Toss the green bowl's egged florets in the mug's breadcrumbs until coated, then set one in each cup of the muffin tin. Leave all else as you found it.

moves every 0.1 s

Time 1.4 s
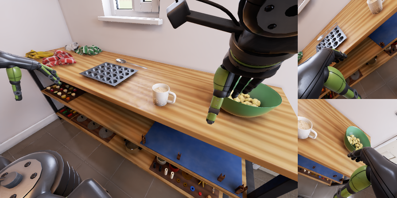C537 R541543305499600500558501581096t515488623i521606624m504606625r487607622l472604602e593503244 L407556340500600501441501419096t515512623i521394624m504394625r487393622l472396602e382553264 E536538

R501500500 L501499500
R502497500 L501496500
R502490500e499491501 L502489500e500491501
R502482500e499482501 L502481500e500482500
R502477500e498477501 L502477501e500478501
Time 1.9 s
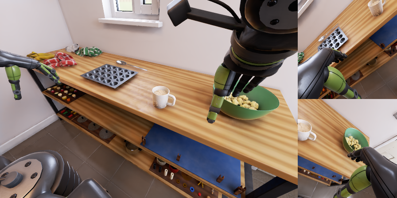C537 R541542305500600500558500581096t515488623i521606624m504606625r487607622l472604602e593504244 L407555340500600501441501419096t515512623i521394624m504394625r487393622l472396602e382554265 E536538

R502477500e498478501 L502476500e500478501
R501478501e498479501 L501477500e500479501
R501484500e499481502 L501483500e500482499
R501493500e500489502 Le500490498
hold
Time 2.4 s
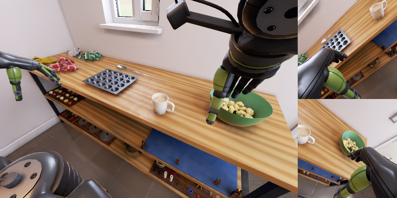C537 R541544305500600500558500581096t515488623i521606624m504606625r487607622l472604602e593503244 L407556340500600501441501419096t515512623i521394624m504394625r487393622l472396602e382553264 E536538

hold
L501498500
hold
hold
B504505501
B511513504
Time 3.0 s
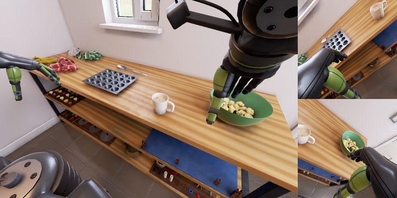C537 R541543305500600500558500581096t515488623i521606624m504606625r487607622l472604602e592503245 L407556340500600501441501419096t515512623i521394624m504394625r487393622l472396602e382553265 E536538

B519523507
R500501506 B526532509
B533539511
L500500502 B537545512
B538547513
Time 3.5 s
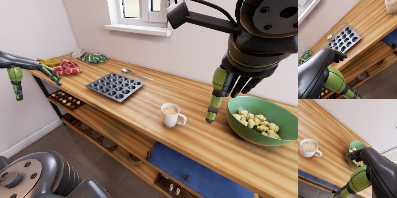C537 R541543305499600500558501581096t515488623i521606624m504606625r487607622l472604602e592503244 L407556341500600501441501419096t515512623i521394624m504394625r487393622l472396602e382553265 E536538

B539547513
B537545513
B534542512
B529535510
B523527508
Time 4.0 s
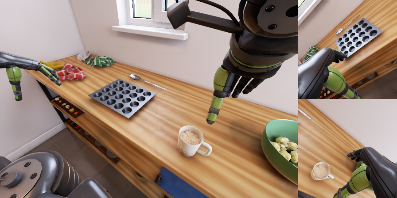C538 R541543304500600499558501581096t515488623i521606624m504606625r487607622l472604602e592503245 L408556340500600500441501419096t515512623i521394624m504394625r487393622l472396602e382553265 E536538

B516519506
B507509503
hold
hold
hold
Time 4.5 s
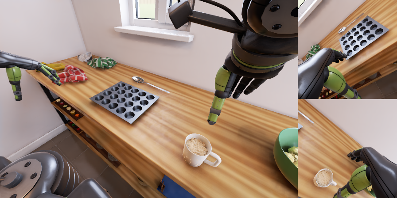C538 R541543304499600500558501581096t515488623i521606624m504606625r487607622l472604602e593503243 L408556340500600501441501419096t515512623i521394624m504394625r487393622l472396602e382553263 E536538

hold
hold
hold
hold
hold
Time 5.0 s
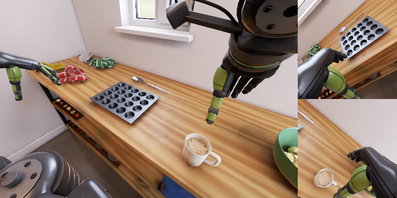C537 R541543305500600500558501581096t515488623i521606624m504606625r487607622l472604602e593503243 L407556340500600501441501419096t515512623i521394624m504394625r487393622l472396602e382553264 E536538

E496501
E477503
R501500501 E446507
E413511
E389514
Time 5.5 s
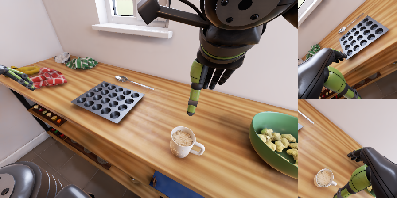C539 R526543311500600500542500591096t515488623i521606624m504606625r487607622l472604602e588503261 L388555321500600501458501409096t515512623i521394624m504394625r487393622l472396602e378553241 E525539

E380515
E389514
L501499501 E416510
E451506
hold
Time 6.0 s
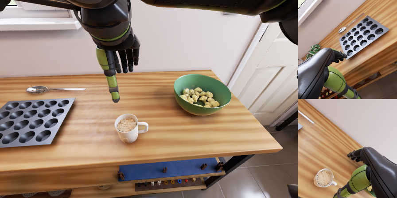C543 R482542313500600500490500600096t515488623i521606624m504606625r487607622l472604602e561501301 L358554251500600501509501400096t515512623i521394624m504394625r487393622l472396602e389551177 E495543

hold
hold
hold
hold
hold
R506501503500498500500 L506500504500502500500
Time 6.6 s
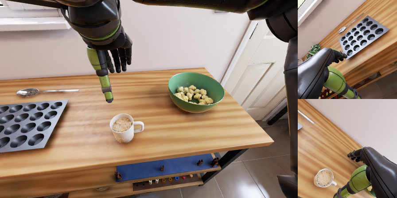C543 R480541312500600500487500599096t515488623i521606624m504606625r487607622l472604602e559501302 L358554248500600501512501401096t515512623i521394624m504394625r487393622l472396602e390551174 E493543

R512503505501496501500t500505501i500495501m500494500r500494500l500496502 L512501509501503500500t500495501i500505501m500506500r500506500l500504502
R522506509501494502500t500512501i500488501m500488500r500488500l500491505 L522501516502506500500t500489501i500512501m500512500r500512500l500509505
R530509513502491502500t500512501i500486501m500488500r500488500l500492504 L531502521503509500500t500488501i500514501m500512500r500512500l500508504
R537511516502488502500t500513500i500488500m500488500r500488500l500494503 L538504527503511499500t500487500i500512500m500512500r500512500l500506503
R541513518502486503500t500512500i500489500m500488500r500488500l501492503 L542504530503513499500t500488500i500511500m500512500r500512500l501508503
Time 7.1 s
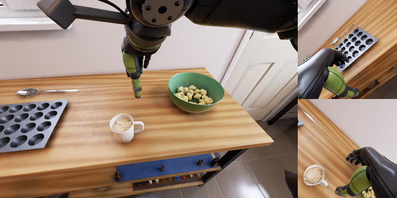C543 R494546318496600503471496596073t515503624i521590626m504592625r488592622l472595607e576509305 L373556258501600505496505400073t515497624i521410626m504409625r488408622l472405607e389553176 E493543

R543513518503486503500t500513500i500489500m500488500r500488500l501492503 L544505531504514499500t500488500i500511500m500512500r500512500l501508503
R543513517503486502500t500513500i500489500m500488500r500488500l501490502e556532489 L544505531504513499500t500487500i500511500m500512500r500512500l501510502
R542510517503486502500t500511500i500489500m500488500r500488500l500487501 L543505530504513499500t500488500i500511500m500512500r500512500l500513501
R543508518503487503500t500510500i500489500m500488500r500489500 L543505530504513499500t500490500i500511500m500512500r500511500
R544507518502487503500t500507500i500495500m500495500r500495500l500491499 L544505530504513499500t500492500i500505500m500505500r500505500l500509499
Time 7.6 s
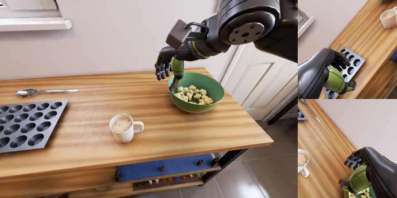C543 R517552328489599507447488584038t515520624i521573626m504573625r488573622l473578610e607528298 L396559275504599512471512405038t515480624i521427626m504427625r488427622l473422610e382554183 E493543

R545506518502486502500t500502500i500496500m500496500r500496500l500498499 L543505530504513499500t500498500i500504500m500504500r500504500l500502499
R545504519503486502500t500499500i500499500m500499500l500496500 L543505531504514499500t500498500l500503500e481498532
R544504518503486503500t500504499i500495499m500497499 L544505531504514499500t500496499i500505499m500503499l500502500e481497537
R543504518503485503500t500502500i500499500m500499500l500497500 L543505530504513499500t500501500i500501500m500501500l500503500e483496540
R544504518503485502500t500507499i500496499m500498499 L543506531504513499500t500499500
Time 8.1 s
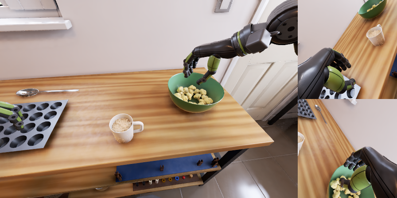C543 R541554338481598508428481566031t515524624i521569625m504570625r488571622l473573609e624543282 L420562292509598517447519417031t515477624i521431625m504430625r488429622l473427609e372552202 E493543

R543506518503486502500t500500501i500502500m500500501 L543506531504513499500
R543507518503486502500t500499500 L543505530504513499500i500499500
R541511517503486502500 L542505530504513500500
R539516516503486503500 L542506530504513500500
R539520516503485503500 L542506530504513499500
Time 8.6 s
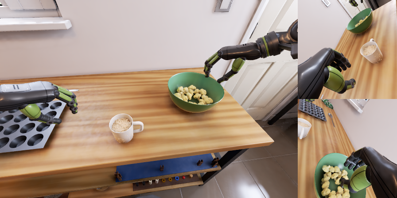C543 R563560347474596508414473544032t515523624i521570625m504570626r488571622l473573609e628550274 L444566309514597520428524434032t515476624i521430625m504430625r488429622l473427609e368551233 E493543

R538522515503485502500m500500499e499504502 L542505530504513499500e508501555
R537523515503486502500e497503506 L542506530504513499500
R536521514503487502500 L541505530505513499500
R533520513503487502500 L542506530505513499500
R528517511502489502500 L542506529504513499500
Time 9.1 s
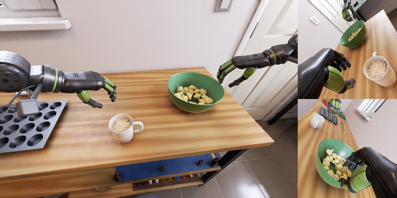C543 R583572355467594505408466520032t515523624i521570625m504570625r488571622l473573609e626552278 L469569326521595522415529457032t515476624i521430625m504430625r488429622l473427609e376553264 E493543

R519512508502492501500 L541505529504513499500
R512507504501495500500 L541505529505513499500e532504544
R505502501 L541505529505513499500
L541504529505513499500
R499498499501500499500 L540505529504513500500
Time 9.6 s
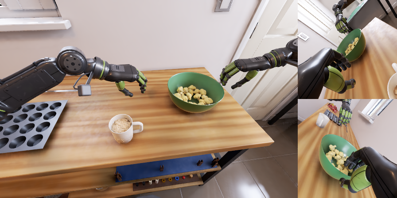C543 R587576357466594504407466513032t515523624i521570625m504570625r488571622l473573609e624554282 L492572343528593523407532482032t515476624i521430625m504430625r488429622l473427609e394557288 E493543

L540505529504513500500
L541505529504513499500
L540504529505513499500
L536504527504511499500e549503521
L530503522504509499500e543497516
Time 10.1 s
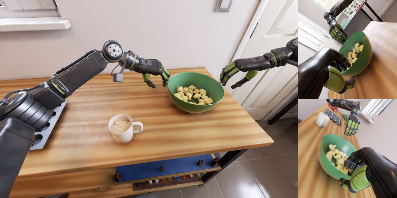C543 R587576357466594505407466513032t515523624i521570625m504570625r488571622l473573609e623554282 L514576358534592521406534507032t515476624i521430625m504430625r488429622l473427609e420561303 E493543

L521501516503507499500
L512500509502504500500
L505500504
L501499500
hold
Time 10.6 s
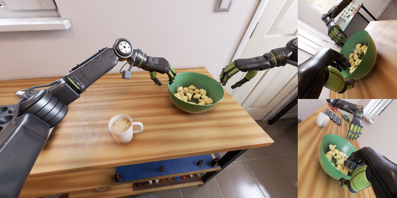C543 R587576357466594505407466513032t515523624i521570625m504570625r488571622l473573609e623554282 L520576362536591521407534513032t515476624i521430625m504430625r488429622l473427609e431560306 E493543

hold
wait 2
R499498498 L498498498
hold
R499498498
L499498498
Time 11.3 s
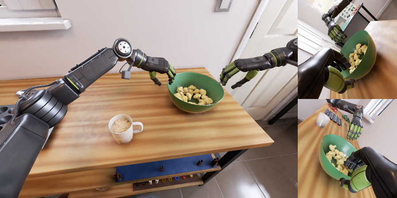C543 R587576356466594505407466513032t515523624i521570625m504570625r488571622l473573609e624554282 L520576362536591521407534512032t515476624i521430625m504430625r488429622l473427609e430560306 E493543

hold
hold
R495508500 L503508502
R490517502 L506517506
R489522503 L508523507
R489523503 L508522506
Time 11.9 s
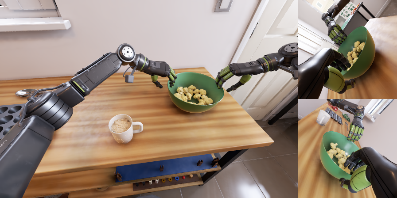C543 R584582358466594505407466513032t515523624i521570625m504570625r488571622l473573609e623556282 L522583364536591521407534512032t515476624i521430625m504430625r488429622l473427609e434563306 E493543

R491520501 L507519505
R493515499t500504500i500496500m500496500r500495500l500495500 L505514503t500495500i500505500m500505500r500505500l500505500
R496507498 L502507501501501499500
R498501499t500504500m500496500r500495500l500495500 Li500505500m500505500r500505500l500505500
Rt500504500i500496500m500496500r500495500l500495500 Lt500496500i500505500m500505500r500505500l500505500
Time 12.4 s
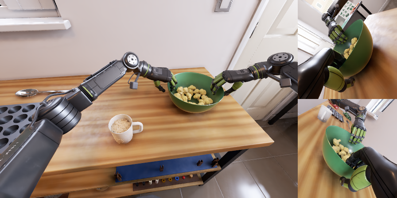C543 R581590358466594505407466513024t515527624i521567625m504566625r488566622l473568609e623558282 L525589366537591521407534514023t515472624i521434625m504434625r488434622l472432609e437567306 E493543

Ri500496500m500496500r500495500l500495500 L499499498t500496500i500505500m500505500r500505500l500505500
Rt500503500i500496500m500496500r500495500l500495500 Li500505500m500505500r500505500l500499500
Rt500503500i500496500m500496500r500494500l500495500 Lt500496500i500506500m500505500r500505500l500498500
Rt500504500i500496500m500496500r500495500l500495500 Lt500496500i500506500m500505500r500501500
Ri500496500m500496500r500494500l500499500 Lt500496500i500506500m500505500
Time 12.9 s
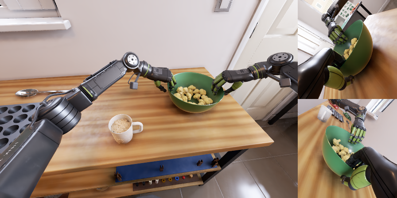C543 R581589358466594505407466513014t515531624i521561625m504560625r488558622l472561609e623558282 L525589366537591521407534514011t515467624i521441626m504441626r487438622l472432609e437567306 E493543

Rt500504500i500496500m500496500r500494500l500501500 Lt500496500i500500499m500501499r500500499
Rt500504500i500496500m500496500r500494500 Lt499496500i500500499m500500499
Rt500504500i500496500m500496500r500499499 Lt499496500
Rt500504500i500495500m500496500r500500499 Lt500496500
R500497499t500499500i500495500m500495500 L498497499t500496500
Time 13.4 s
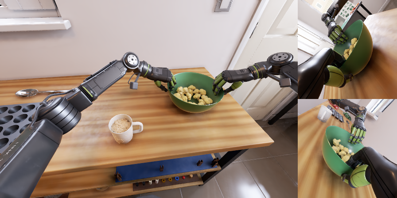C543 R581589358466594505407466513003t515536624i521555625m504554625r487555622l472562609e623558282 L525589366537591521407534514005t515461624i521441626m504441626r487437622l472432609e437567306 E493543

R498495499i500495500 L498495499t500498500
R493493499500500500500t501512496i500495498m500498498r501497499l500499500 L494493499t501493497i500506498m500503499l500501500
R488492498t503526490i499490495m500496497r501496499l500498500 L488492499t502483492i499512496m500506497r500503499
R480491498t504535484i499486492m500494496r501496498 L480492498t504473485i499517493m500509496r501504499l500502500
R473491499t504531484m501492495r500495498l500498499 L474492497t504471484i499516493r501505499l500502500e481498497
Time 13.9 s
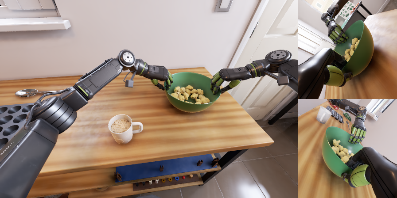C543 R576587358466594504407466513000t516539624i522551625m504553625r488554622l472561609e623558282 L519587366536591521407534513000t516457623i521444625m504443625r487438621l472433609e433566305 E493543

R466493498t503531485i497484492m501491495r500494497l501497499e497497505 L467492497e477497496
R461495497m501492496r500495498e496498506 L462494497t503473485m501508496l500502500e475500494
R460496498l500499500e495500508 L460497497r500505498e475503492
R459497498t501532484r501495498e494501510 L460499497l500502500e477503492
R460497498e493501511 L461498498e478501491
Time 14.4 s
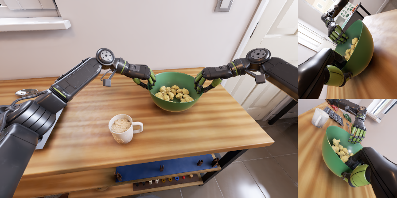C543 R556586357467594504407466513000t517538624i523551624m504552624r487554622l473561609e621557286 L500586365537591522407534514000t516456623i522444625m504443625r488439621l472435609e419567301 E493543

R459497498e491502512 L460498497
R459497498501501501500e491501512 L460498497m500507497l501502500
R460498498e489501514 L460498498
R460498498e487499516 L461498498499500500500
R459497498 L460497498
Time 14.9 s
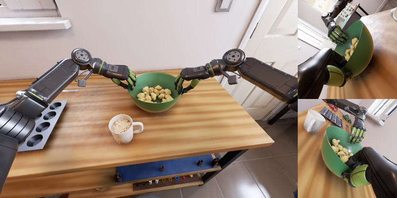C543 R534586357466594504407466513000t516538624i523551624m504552624r487554622l473561609e616557293 L478586365537591521407534514000t516457623i522444625m504444625r488440621l473436610e407567296 E493543

R460497498 L460499497
R459497498 L460498497
R460497498r501493497l501498500 L461498498
R460497498e480495518 L461499498
R460498498 L460498498e490494493
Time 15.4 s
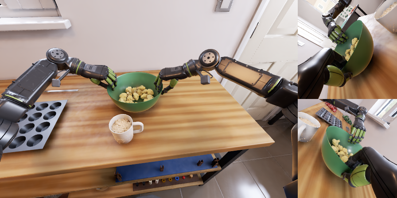C543 R512585356466594504407466513000t516538624i523551624m504552624r487554622l473561609e606556302 L456585364537591521407534514000t516457623i522444625m504444625r488440621l473436610e400567291 E493543

R460498498 L460498498
R460496498 L460497498
R461499498 L461499498
R462498498 L462498498
R464499498 L464499498
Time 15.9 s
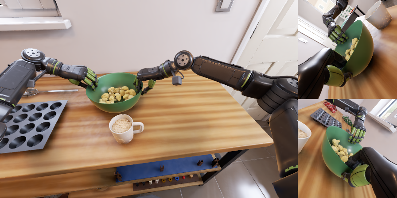C543 R490586355466594504407466513000t516538624i523551624m504552624r487554622l473560609e593554311 L434586364537590521407535514000t516457623i522444625m504444625r488440621l473436610e397564288 E493543

R470500498 L470501498
R477502499 L477503498
R485504499e488498505 L486504499t502473486l500502499
R492504499 L492504499
R497504499 L497504498
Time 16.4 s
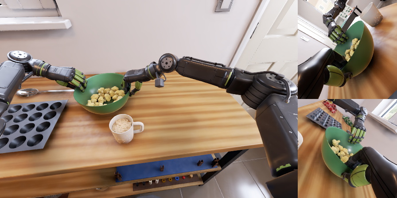C543 R479587355466594505407466513000t516538624i523550624m504552624r487554622l474560609e584553316 L422588364538590522407535514000t515457623i522444625m504444625r488440621l473436609e398562290 E493543

R500504500t501532484m500493497r502492496l499498499 L500505499
R500503500
hold
Rr501494497
hold
R500503499t501525489i497488494m501495497r500495498l499499500 L500506500t502480491i498511496m501505498r500503499l500501500
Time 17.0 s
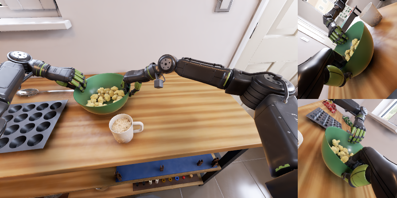C543 R478588356466594505407465513000t516538624i523550624m504552625r488554621l473560609e583554316 L422588364537590522407535515000t515456623i522444625m504444625r488440621l473435609e398562290 E493543

Rt500509497i499496498m500498499r500498499l500499500 Lt501493497i499504498m500502499r500501500
Rt500499500i500501500m500501500r500501500l500501500 Lt500501500i500499500m500499500r500499500l500499500
Rt500497500i501503500m500503500r500503500l500503500 Lt500503500i501497500m499497500r500497500l500497500
Rt500496500i501505500m500505500r500504500l500503500 Lt500505500i501495500m500495500r500495500l500496500
Rt500485499i501515500m500517500r500512500l499513500 Lt500519501i500486500m500487500r500488500l499489500
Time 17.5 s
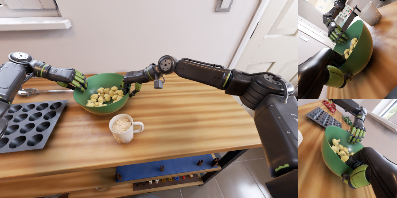C543 R478589356466594505407466513004t515535624i523553624m504555624r488556621l474563609e583554316 L422589364537590521407535514004t515459623i522440625m504440625r487436621l473432609e398562290 E493543

Rt500487500i499518501m500516501r500510500l500510500 Lt500517501i500484499m501485499r500487500l499488500
Rt500491500i499514501r500509500l499508500 Li499489500m500490500r500493500l499491500
Ri498506501r500507500 Li499499500m500498500r500501500l500500499
R501499499 Lr500504500l500506500
Ri499500500 Lm500503501
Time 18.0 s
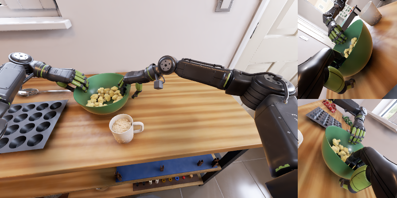C543 R478589355466594505407466513032t515523624i522570625m504570625r488570621l473573609e584554316 L422590364537590521407535514033t515476624i521428625m504428625r487428622l472424609e398563290 E493543

hold
R501499500 L501499498m500501500
R501499499 Lt500501501
R501498498 L501498499
R502495499 L500494498
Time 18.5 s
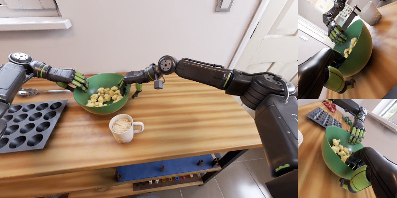C543 R478589355466594505407466513032t515523624i521570625m504570625r488571621l473573609e584554316 L422589364537591521407535514033t515477625i521429625m504430625r487429622l472427609e398563290 E493543

R504491499 L498490497
R507484498 L495484495
R508477498 L493478494
R509471498 L492471494e498482499
R508467498 L494468495
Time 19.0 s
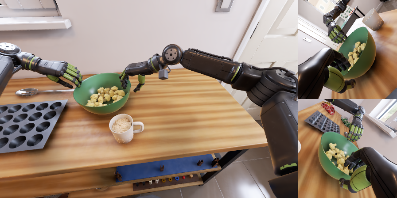C543 R482577355466594505407466513032t515523624i521570625m504570625r488571621l473573609e586550315 L418578362537590521407535514033t515477625i521429625m504430625r487429622l472427609e396557289 E493543

R506463499 L495463496
R505463499e498480499 L498463497
R503471499 L499471498
R502480499 L500480498
R501490499 L501490498
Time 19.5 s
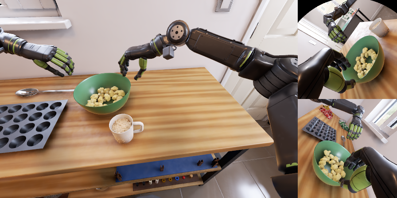C543 R483562355466594505407466513032t515523624i521570625m504570625r488571621l473573609e586542314 L416563361537590521407535514033t515477625i521429625m504430625r487429622l472427609e399547291 E493543

hold
L501499499
hold
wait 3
R502499499 L502499498
R503500499 L503499498
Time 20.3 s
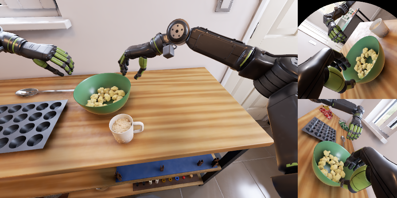C543 R483562355466594505407466513032t515523624i521570625m504570625r488571621l473573609e586541314 L416563361537591521407535514033t515477625i521429625m504430625r487429622l472427609e399547291 E493543

hold
hold
hold
R501499498499501500500
R502500496497503501500t500494500i500507500m500506500r500506500l500506500
R503501493494505502500t500483500i500519500m500516500r500517500l500517500
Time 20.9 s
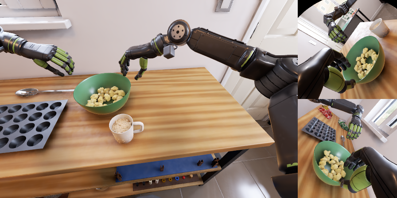C543 R484563354466594503407466516034t515522624i521571625m504571625r488572621l473574609e587542313 L417563361537591521407535514033t515477625i521429625m504430625r487429622l472427609e399547291 E493543

R504502490492508503500t500471500i500529500m500525501r500528500l499523497
R505503488490510503500t500471499i500529499m500529500r500524501l500521494
R505504486489511504500t500480498m500522499r500517500l500515493
R505505486488512504500r500509500l500507496
R506504486488512504500r500507499l499506497
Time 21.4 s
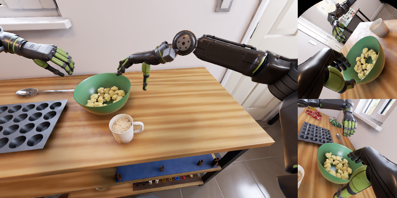C543 R486565348459591492415465540096t515489623i521605624m504605625r488603622l473600604e594541310 L417563361537591521407535514033t515477625i521429625m504430625r487429622l472427609e399547291 E493543

R506504486488512504500l499504498e513492491
R505505486488512504500
R505504486489512504500
R505505486488512504500
R505505486488512503500
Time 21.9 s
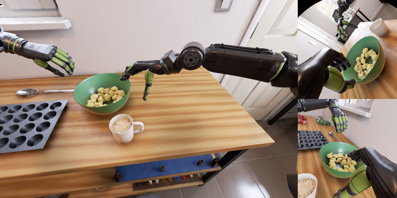C543 R488568340450585482430472565096t515488623i521606624m504606625r487607621l472604602e601537305 L417564361537591521407535514033t515477625i521429625m504430625r487429622l472427609e399547291 E493543

R505505486488512503500
R505504485488512504500e508489491
R506505485488512504500e507490491
R505505485488512504500e507493492
R505505486488512504500e506498494
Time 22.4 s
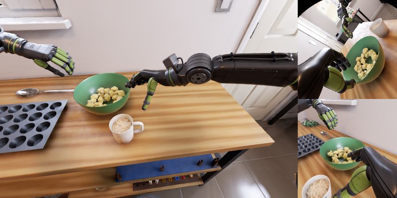C543 R490571332439576477448485584096t515488623i521606624m504606625r487607621l472604602e605531300 L417564361537591521407535514033t515477625i521429625m504430625r487429622l472427609e399547291 E493543

R505505486487512504500e507501495
R505505485487512504500
R505505485488512504500
R505505485488512504500
R505505485488512504500
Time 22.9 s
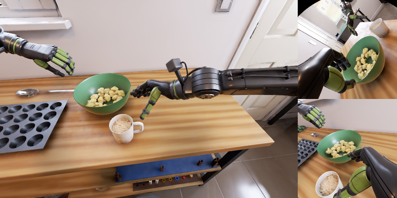C543 R493574324429565475469503595096t515488623i521606624m504606625r487607621l472604602e610535297 L417564361537591521407535514033t515477625i521429625m504430625r487429622l472427609e399547291 E493543

R505505485488512504500
R505504487489511503500
R504504489491509503500
R502503491494506502500
R501501494496503501500
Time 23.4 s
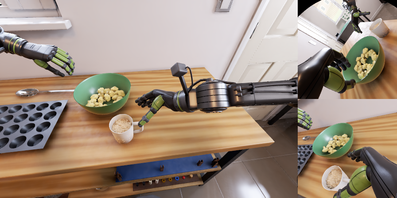C543 R494577318421557478487519597096t515488623i521606624m504606625r487607621l472604602e612540296 L417564361537591521407535514033t515477625i521429625m504430625r487429622l472427609e399547291 E493543

R501500497
hold
R500499499500500500500
hold
hold
R501499499
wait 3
